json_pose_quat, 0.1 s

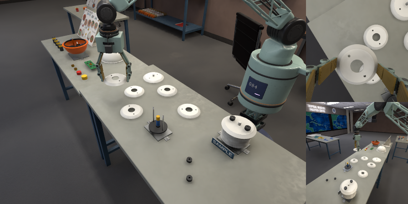R 902 -401 172, 0 -1 -100, -79 61 -1, 124. Camera 1276 478 729, -46 -64 -61, -81 58 -1
{"arm": {"position": [0.902, -0.401, 0.172], "rotation": [0.001, 0.443, -0.896, 0.008], "gripper": 0.124}}

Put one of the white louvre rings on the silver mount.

{"arm": {"position": [0.892, -0.346, 0.172], "rotation": [0.001, 0.431, -0.902, -0.002], "gripper": 0.120}}
